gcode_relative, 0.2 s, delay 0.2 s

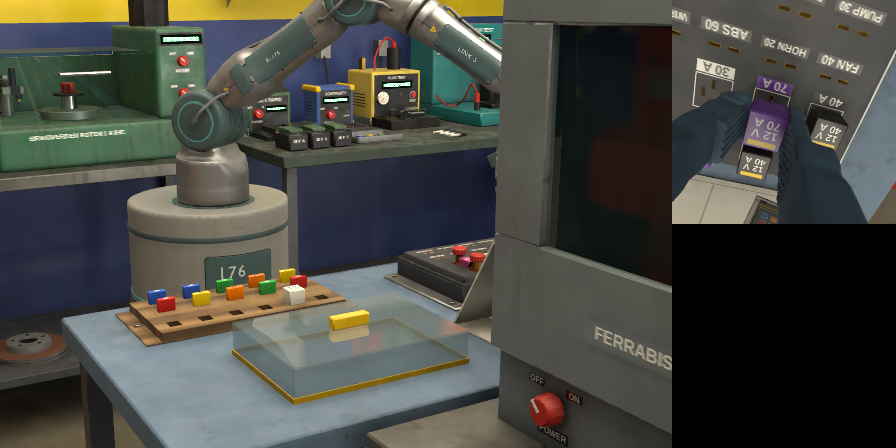R 555 405 81, 0 0 -100, 1 100 0, 27. Base. Camera 1811 -702 499, -85 48 -24, 49 87 0

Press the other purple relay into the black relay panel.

G91 G1 X0.1 Y0.0 Z-2.2 A0.0 B0.0 C0.0 S0.0
